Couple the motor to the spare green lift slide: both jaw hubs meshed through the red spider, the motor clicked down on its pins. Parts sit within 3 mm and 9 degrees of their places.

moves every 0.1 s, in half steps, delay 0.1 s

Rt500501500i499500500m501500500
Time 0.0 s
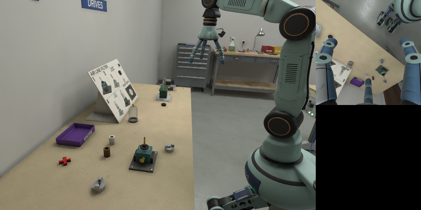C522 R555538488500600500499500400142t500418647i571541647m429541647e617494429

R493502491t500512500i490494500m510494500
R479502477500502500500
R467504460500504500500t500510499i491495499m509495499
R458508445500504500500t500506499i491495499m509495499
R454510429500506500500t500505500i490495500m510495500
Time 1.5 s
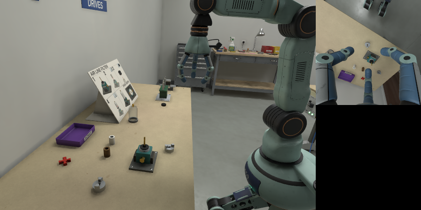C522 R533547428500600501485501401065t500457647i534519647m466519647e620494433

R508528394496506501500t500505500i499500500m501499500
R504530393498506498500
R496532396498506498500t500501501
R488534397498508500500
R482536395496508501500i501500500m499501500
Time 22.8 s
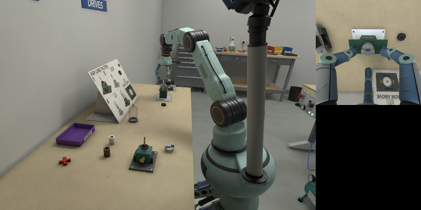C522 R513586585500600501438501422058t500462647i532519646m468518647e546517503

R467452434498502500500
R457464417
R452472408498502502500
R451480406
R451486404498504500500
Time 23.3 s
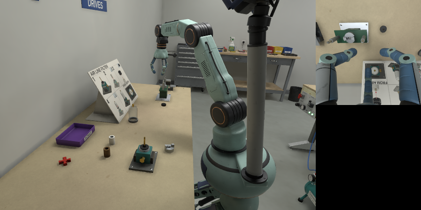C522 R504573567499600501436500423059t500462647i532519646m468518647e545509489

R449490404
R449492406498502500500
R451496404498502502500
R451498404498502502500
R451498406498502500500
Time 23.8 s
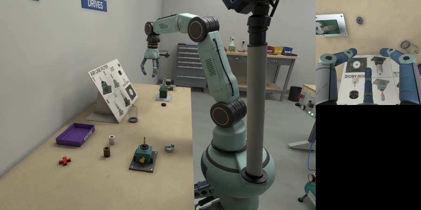C522 R490571540499600501434500425059t500462647i532519646m468518647e547502473

R449500406498502500500
R449504404496502501500
R449504404496504503500
R451506406
R449506404
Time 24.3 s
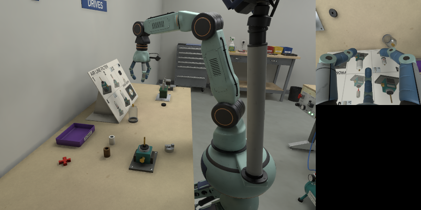C522 R476571514499600500432499426059t500462647i532519646m468518647e548500463

R449510404498502500500
R451510406
R452512408498502502500
R449514406496504503500
R449514406
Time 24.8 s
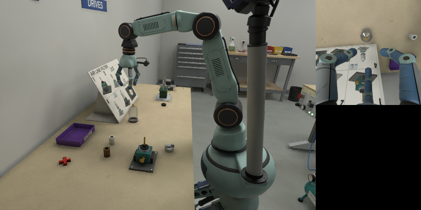C522 R462573487498600500431499428059t500462647i532519646m468518647e546500459

R449514406498502500500
R449518406498502500500
R450520408498502502500
R450522408498502502500
R452522408498502502500
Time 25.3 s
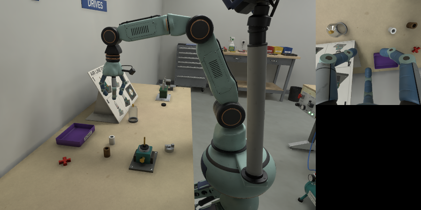C522 R449578461498600499429498430059t500462647i532519646m468518647e537504455

R450524408496502503500
R450526410496502501500
R452530408498504500500
R452534408
R452536411498502502500
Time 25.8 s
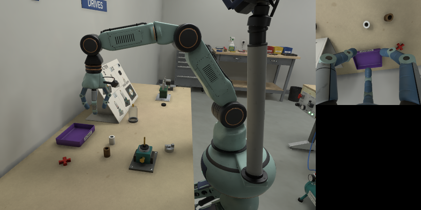C522 R435585435498600498427497432059t500462647i532519646m468518647e523513447

R452542411498502502500
R455546417498502502500
R458550423498502502500
R463552432498502502500
R468554444498502502500
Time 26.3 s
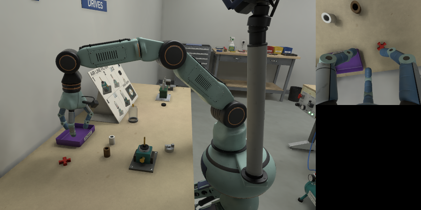C522 R423597412497600498426496433059t500462647i532519646m468518647e509528436

R476554457
R484552472
R492544485498502502500
R495536493
R497520496
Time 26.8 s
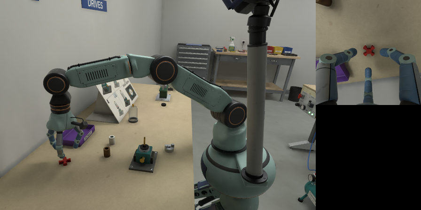C522 R417611401496600497425495434059t500462647i532519646m468518647e502539430

hold
R500500500
hold
R500502500500500498500t500505500i496497500m503498500
R502512500501500496500t500503499m505497498
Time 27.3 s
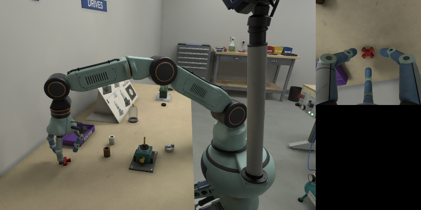C522 R417614401495600497425495435058t500463647i532519646m468518647e502539430

R502524498505498493500t500503500i497498500m503499500
R502530498505498493500t500504499i496498499m505497499
R502530498t500499500i500500501m500501500
R502526500500500498500t500500501m499501500
R500520500t500499501i501501501
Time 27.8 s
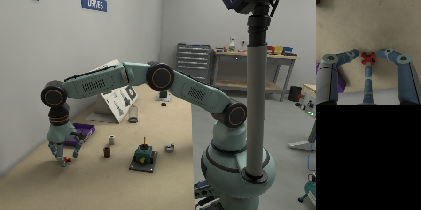C522 R417620400500600500425500434049t500467646i528516647m473516646e499544428

hold
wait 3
Rt500506500i495497500m503498501
hold
Rt500506500i495497500m504497500
Rt500506500i495497500m505497500
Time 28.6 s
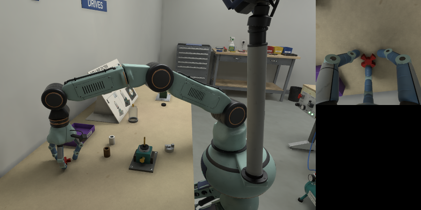C522 R417622400500600499425500434044t500471647i526515647m473516647e499545429

Rt500506500i495497500m505497500
Rt500506500i495497500m505497500
Rt500506500i495497500m505497500
Rt500506500i495497500m505497500
R500504500t500502499i498499499m502499499
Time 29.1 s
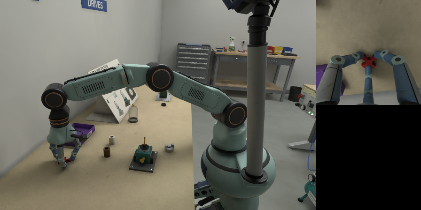C522 R417622400500600499425500434030t500479647i520512647m478513647e499545429

Rt500504498i494496497m506496497
Rt500507496i490494495m511494495
Rt500510496i487493494m513492494
hold
Rm512493495
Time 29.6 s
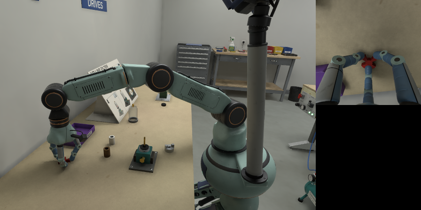C522 R417622400500600500425500434027t500481647i518510647m479512647e499545428

Ri489494495
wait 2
R500482500
R500462500
R505440505500498500500
R510428515500496500500
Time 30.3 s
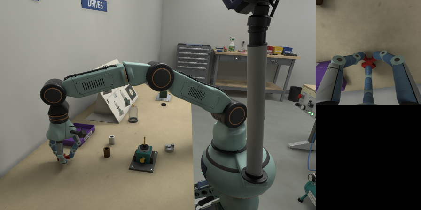C522 R417616401500600500425500434026t500481647i518510647m479512647e499544429

R518420532500496500500
R527418549500496500500
R535424564502496500500
R542430573502496500500
R544438577500494498500
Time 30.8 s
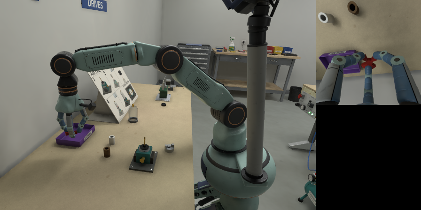C522 R424595413500600500428500431026t500481647i518511647m479512647e507530435

R547444583500494498500
R547454585502496498500
R550456586502496500500
R550460588500496500500
R550464588500496498500
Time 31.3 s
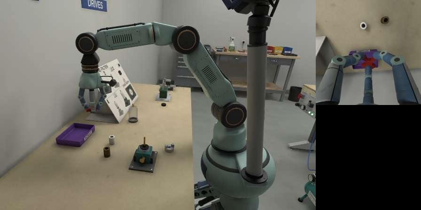C522 R437581436499600500431499427026t500481647i518511647m479512647e522513447

R550468588502494498500
R552470590
R552474590502496500500
R550476592502494500500
R553478594502494498500
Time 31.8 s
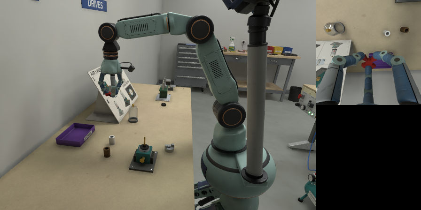C522 R451573461499600500435499424026t500481647i518511647m479512647e537504454

R552480592502496498500
R550484592502496500500
R551486594502496500500
R553488596502496498500i488495495
R553492594502494498500
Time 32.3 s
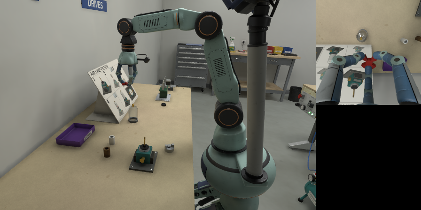C522 R466568487500600500438500421026t500481647i518511647m479512647e548499458

R550498592502494500500
R550502592502496500500
R550506590502496498500
R543512581502496498500
R535520566502496500500
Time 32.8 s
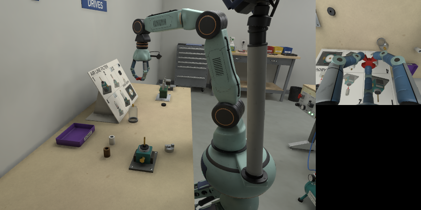C522 R480568512500600500442500419026t500482647i517511647m479512647e551498461

R529526555
R521530540502498500500
R513532524
R505520509
hold
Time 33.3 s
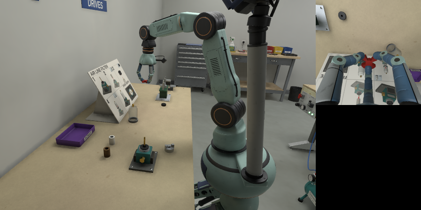C522 R486576523500600500444500417026t500482647i517511647m479512647e550499464

R500500500
hold
hold
B499498500
B498494500
B497489500
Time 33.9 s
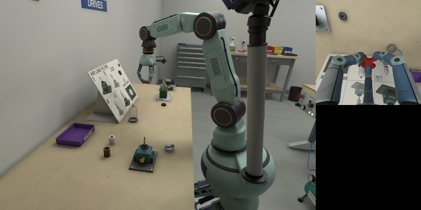C522 R486576524500600501444501417026t500482647i517511647m479512647e550499465

B495484500
B494480500
B493476500
B492473500
B491471500
